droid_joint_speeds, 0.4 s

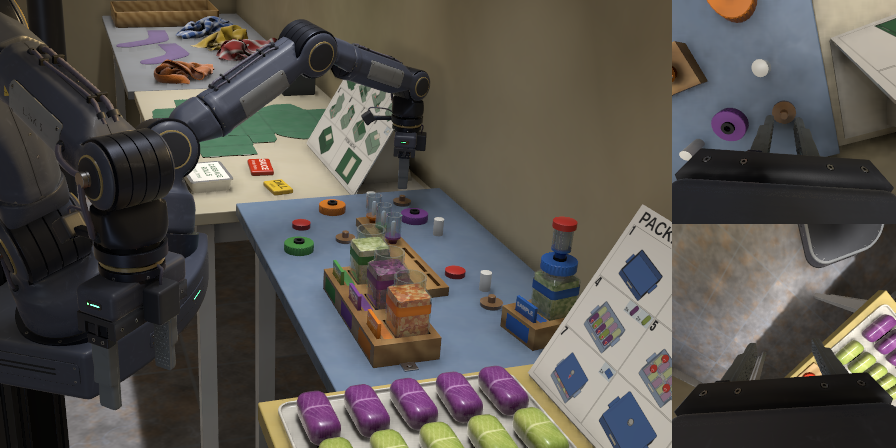R joints 37 7 2 86 -17 75 -19, 353 -501 237, 0 0 -100, 24 97 0, 76. L joints 38 49 -28 48 10 70 -49, 425 669 56, 0 -1 -100, -13 99 -1, 28. Torso joints 502. Base. Camera 727 -1217 742, -22 90 -39, 97 25 3

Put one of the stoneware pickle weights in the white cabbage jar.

[0.00, 0.00, 0.00, 0.00, 0.00, 0.00, 0.00, 0.31, 0.02, 0.03, 0.01, -0.02, 0.01, -0.01, 0.00, 0.75, 0.000, 0.000, 0.000, 0.000]
